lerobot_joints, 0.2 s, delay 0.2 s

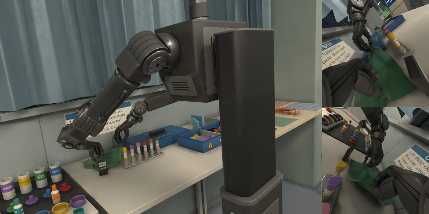R joints 57 15 -82 68 65 -35 -7, 563 56 91, 5 8 -100, 52 85 9, 0, tips 14 39 101, 18 51 105, 3 51 105, -11 46 102, -23 47 92. L joints 44 24 -41 38 98 -66 -94, 579 188 48, 5 -21 -98, -21 95 -21, 19, tips 12 -21 106, 18 -52 105, 4 -53 105, -10 -53 102, -23 -55 92. Torso joints 843. Base. Camera -464 632 473, 76 -63 -19, -65 -75 -10
{"right_j1.pos": 56.7, "right_j2.pos": 14.8, "right_j3.pos": -82.4, "right_j4.pos": 67.9, "right_j5.pos": 64.8, "right_j6.pos": -34.5, "right_j7.pos": -6.8, "right_grip.pos": 0, "right_thumb_x.pos": 14.4, "right_thumb_y.pos": 38.6, "right_thumb_z.pos": 101.3, "right_index_x.pos": 18.1, "right_index_y.pos": 50.5, "right_index_z.pos": 104.9, "right_middle_x.pos": 3.4, "right_middle_y.pos": 51.1, "right_middle_z.pos": 104.9, "right_ring_x.pos": -10.7, "right_ring_y.pos": 46.0, "right_ring_z.pos": 102.2, "right_little_x.pos": -22.7, "right_little_y.pos": 47.1, "right_little_z.pos": 91.7, "left_j1.pos": 44.0, "left_j2.pos": 23.5, "left_j3.pos": -40.9, "left_j4.pos": 38.4, "left_j5.pos": 97.6, "left_j6.pos": -66.2, "left_j7.pos": -94.3, "left_grip.pos": 23, "left_thumb_x.pos": 12.4, "left_thumb_y.pos": -21.2, "left_thumb_z.pos": 105.6, "left_index_x.pos": 17.9, "left_index_y.pos": -52.5, "left_index_z.pos": 105.4, "left_middle_x.pos": 3.5, "left_middle_y.pos": -52.6, "left_middle_z.pos": 105.2, "left_ring_x.pos": -10.3, "left_ring_y.pos": -52.7, "left_ring_z.pos": 101.9, "left_little_x.pos": -23.4, "left_little_y.pos": -54.7, "left_little_z.pos": 91.8, "t1.pos": 842.6, "forward.pos": 0.0, "left.pos": 0.0, "turn_left.pos": 0.0}

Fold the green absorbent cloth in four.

{"right_j1.pos": 56.6, "right_j2.pos": 14.7, "right_j3.pos": -82.4, "right_j4.pos": 67.6, "right_j5.pos": 65.0, "right_j6.pos": -34.4, "right_j7.pos": -7.0, "right_grip.pos": 0, "right_thumb_x.pos": 15.1, "right_thumb_y.pos": 48.6, "right_thumb_z.pos": 97.0, "right_index_x.pos": 17.3, "right_index_y.pos": 39.5, "right_index_z.pos": 100.8, "right_middle_x.pos": 3.6, "right_middle_y.pos": 46.0, "right_middle_z.pos": 102.8, "right_ring_x.pos": -10.7, "right_ring_y.pos": 45.9, "right_ring_z.pos": 102.2, "right_little_x.pos": -22.6, "right_little_y.pos": 47.0, "right_little_z.pos": 91.8, "left_j1.pos": 36.5, "left_j2.pos": 32.9, "left_j3.pos": -39.9, "left_j4.pos": 64.0, "left_j5.pos": 96.1, "left_j6.pos": -65.6, "left_j7.pos": -80.0, "left_grip.pos": 18, "left_thumb_x.pos": 12.8, "left_thumb_y.pos": -25.0, "left_thumb_z.pos": 104.6, "left_index_x.pos": 17.8, "left_index_y.pos": -52.3, "left_index_z.pos": 105.5, "left_middle_x.pos": 3.6, "left_middle_y.pos": -52.5, "left_middle_z.pos": 105.0, "left_ring_x.pos": -10.3, "left_ring_y.pos": -52.8, "left_ring_z.pos": 101.9, "left_little_x.pos": -23.3, "left_little_y.pos": -54.8, "left_little_z.pos": 91.8, "t1.pos": 843.2, "forward.pos": 0.0, "left.pos": -0.1, "turn_left.pos": 0.0}
